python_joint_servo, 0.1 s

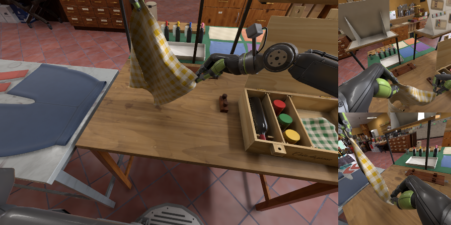R joints 92 46 -89 99 109 -35 43, 517 -28 220, -26 72 -65, 95 32 -2, 0, tips 12 43 124, 19 50 125, 6 45 63, -10 43 56, -22 42 51. L joints 110 42 -71 79 95 -80 46, 559 158 412, -3 -45 -89, -100 9 -1, 0, tips 13 -41 125, 21 -51 126, 6 -45 63, -10 -43 56, -22 -42 51. Torso joints 364. Base. Head 8 50. Camera 99 11 528, 63 9 -77, 14 -99 0
right.servo_j([1.601, 0.797, -1.559, 1.720, 1.901, -0.615, 0.754])
right.gripper.move(0.000)
right.move_thumb(0.012, 0.043, 0.124)
right.move_index(0.019, 0.050, 0.125)
right.move_middle(0.006, 0.045, 0.063)
right.move_ring(-0.010, 0.043, 0.056)
right.move_little(-0.022, 0.042, 0.051)
left.servo_j([1.918, 0.733, -1.235, 1.386, 1.659, -1.391, 0.800])
left.gripper.move(0.000)
left.move_thumb(0.013, -0.041, 0.125)
left.move_index(0.021, -0.051, 0.126)
left.move_middle(0.006, -0.045, 0.063)
left.move_ring(-0.010, -0.043, 0.056)
left.move_little(-0.022, -0.042, 0.051)
torso.move(0.364)
base.move(0.000, 0.000, 0.000)
head.move(0.141, 0.873)

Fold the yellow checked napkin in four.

right.servo_j([1.728, 0.814, -1.639, 1.781, 1.741, -0.649, 0.969])
right.move_thumb(0.017, 0.059, 0.118)
right.move_index(0.019, 0.034, 0.118)
right.move_middle(0.006, 0.044, 0.063)
right.move_ring(-0.011, 0.043, 0.056)
right.move_little(-0.021, 0.041, 0.051)
left.servo_j([1.918, 0.716, -1.250, 1.359, 1.639, -1.409, 0.733])
left.gripper.move(0.001)
left.move_thumb(0.017, -0.059, 0.118)
left.move_index(0.019, -0.034, 0.118)
left.move_little(-0.021, -0.042, 0.051)
head.move(0.142, 0.873)
